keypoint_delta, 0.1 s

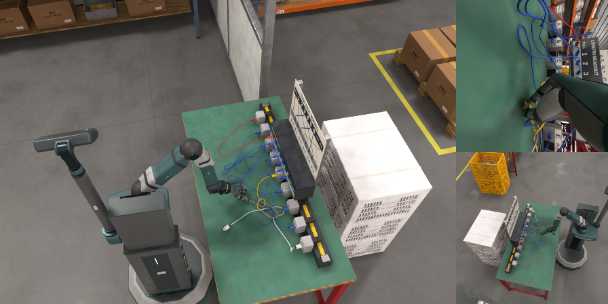R 52 1860 1094, 53 78 -33, 55 -2 83, 1, tips 15 35 125, 16 58 126, 6 45 64. Base. Camera 1874, -2 80 60, 100 2 0

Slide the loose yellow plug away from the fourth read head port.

R478500507504500506499500499t503519493i504479492m500500499 B500500500
